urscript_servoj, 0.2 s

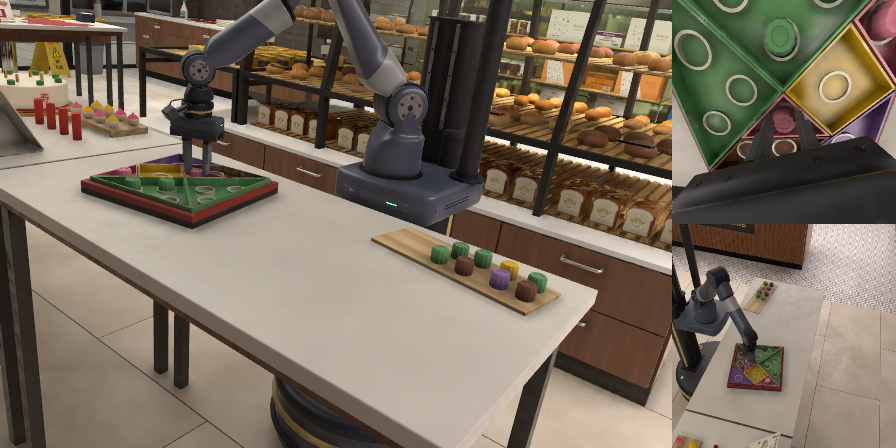R joints 35 45 83 0 53 -60, 456 -273 872, -1 0 -100, 43 -90 -1, 33. Torso joints 491. Base. Camera 1285 745 1269, -75 -55 -36, -62 78 11
servoj([0.6021, 0.7831, 1.4476, -0.0026, 0.9218, -1.0498])
rq_move(179)
set_torso([0.491])
set_base([0.000, 0.000, 0.0000])

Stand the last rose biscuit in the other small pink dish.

servoj([0.6019, 0.7847, 1.4493, -0.0028, 0.9175, -1.0495])
rq_move(155)
